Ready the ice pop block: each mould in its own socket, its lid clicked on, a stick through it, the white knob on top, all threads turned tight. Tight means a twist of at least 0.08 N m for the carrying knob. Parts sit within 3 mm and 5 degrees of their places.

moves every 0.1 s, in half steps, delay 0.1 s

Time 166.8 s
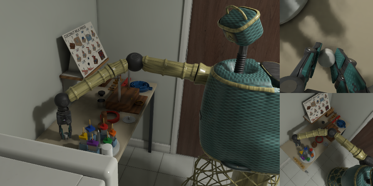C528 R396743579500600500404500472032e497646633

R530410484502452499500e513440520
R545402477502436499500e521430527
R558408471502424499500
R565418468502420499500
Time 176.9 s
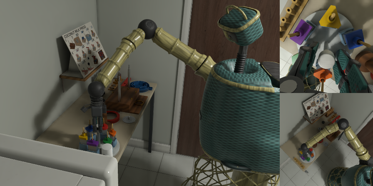C528 R448715559500600501480499598044e514599641

R500500500500390500500
R500500500502392499500
R500500500502396499500
R501502497500396500500e493530519
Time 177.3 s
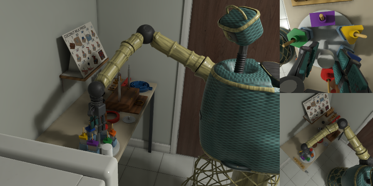C528 R448715560500600501415499552044e512608648

R501500497500396500500
R500500500502398499500
R500500500502398499500
R500500500500396500500
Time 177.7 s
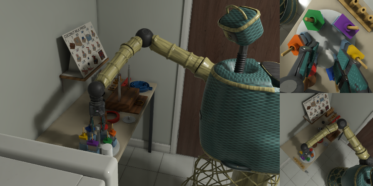C528 R448715559500600501403500476044e510615652

R502500499500398500500
R502500499502398499500
R499500498500410500500e499506503
R500500500500430500484
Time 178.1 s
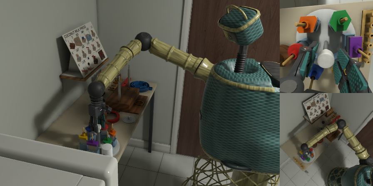C528 R448715559500600501448501414044e509622656

R502498499501458502500
R502500499500484500500
R499500498500506500500
R499500498500526500500
